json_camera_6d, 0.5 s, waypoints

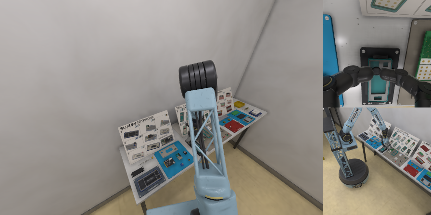R 273 300 947, 5 81 59, 86 -34 39, 10, tips 0 -18 158, 30 122 159, 0 15 160, -30 122 159. Base. Camera 1635, 0 -83 -56
{"arm": {"position": [0.273, 0.300, 0.947], "rotation": [-0.509, -0.488, 0.709, 0.859, -0.336, 0.385], "gripper": 0.010, "thumb": [0.000, -0.018, 0.158], "index": [0.030, 0.122, 0.159], "middle": [0.000, 0.015, 0.160], "ring": [-0.030, 0.122, 0.159]}, "base": [0.000, 0.000, 0.000]}

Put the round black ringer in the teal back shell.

{"arm": {"position": [0.268, 0.305, 0.953], "rotation": [-0.510, -0.492, 0.705, 0.859, -0.330, 0.391], "gripper": 0.007, "thumb": [0.000, -0.017, 0.157], "index": [0.030, 0.123, 0.159], "middle": [0.000, 0.013, 0.159], "ring": [-0.030, 0.123, 0.159]}, "base": [0.000, 0.000, 0.000]}
